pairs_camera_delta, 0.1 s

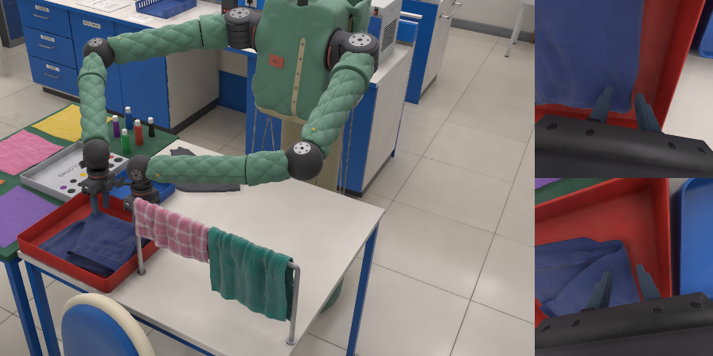R -562 100 1948, -8 87 49, 48 -40 78, 39. L -406 154 1879, -8 87 49, 61 -34 71, 36. Base. Camera 1242, 4 -83 -56

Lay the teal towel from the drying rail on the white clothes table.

R: position x=+1 y=-10 z=-6 rotation rx=+0.1 ry=+0.0 rz=+0.0 grip=+1 | L: position x=+1 y=-10 z=-6 rotation rx=+0.0 ry=+0.0 rz=-0.1 grip=+4 | base forward=+0 left=+0 turn_left=+0.0
